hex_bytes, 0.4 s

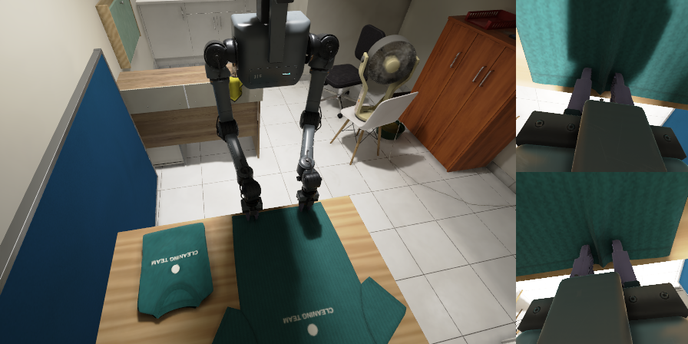R -20 1043 644, 0 100 -1, -98 0 -20, 30. L 243 1043 696, 0 100 -1, -98 0 -19, 30. Base. Camera 1838, 1 75 67, 100 -1 0

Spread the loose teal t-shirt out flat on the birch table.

7FF7C380080E7F47FFC8780383A800802809804C85800800800
